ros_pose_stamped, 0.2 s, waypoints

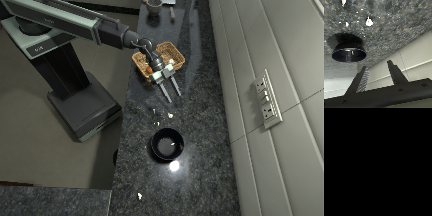R 794 270 1033, 80 -4 -60, 4 100 0, 50. Camera 1015 -103 1716, -28 38 -88, 68 73 10
pose: {position: {x: 0.7940, y: 0.2698, z: 1.0328}, orientation: {x: 0.020, y: 0.894, z: -0.010, w: 0.447}}
gripper: {position: 0.0500}

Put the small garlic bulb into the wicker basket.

pose: {position: {x: 0.7933, y: 0.2690, z: 1.0194}, orientation: {x: 0.020, y: 0.894, z: -0.010, w: 0.448}}
